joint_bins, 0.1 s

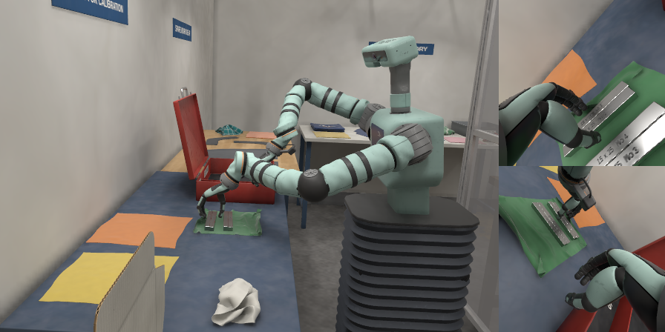R joints 112 49 -107 114 -133 60 -109, 487 -57 99, -8 -2 -100, 96 27 -8, 24, tips 13 21 104, 18 58 105, 3 58 105. L joints 67 32 -53 75 60 -86 82, 642 116 32, 0 0 -100, -100 -7 0, 38, tips 13 -14 105, 17 -65 105, 4 -65 106. Torso joints 250. Base. Camera 457 1514 528, 5 -97 -23, -100 -6 4

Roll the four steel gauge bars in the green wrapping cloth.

128 128 128 128 128 128 128 77 128 128 128 128 128 128 128 128 128 127 128 128 127 128 131 125 119 128 128 128 128 128 128 128 128 128 128 128 128 128
